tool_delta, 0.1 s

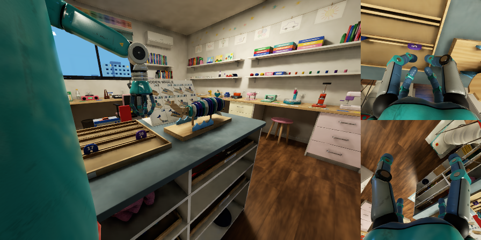R 353 -90 -64, 0 100 0, -62 0 78, 126, tips 0 -73 123, 72 0 123, 0 72 123, -72 0 123. L -151 119 482, 1 100 1, -4 -1 100, 26, tips 0 19 123, 19 0 123, 0 -20 124, -20 0 123. Base. Head 52 17. Camera 1089, 0 30 95, 100 0 0

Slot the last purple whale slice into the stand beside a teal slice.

R500500500500500500500 L516491523500500516499t500500500i500500500m500500500r500500500 B500500500
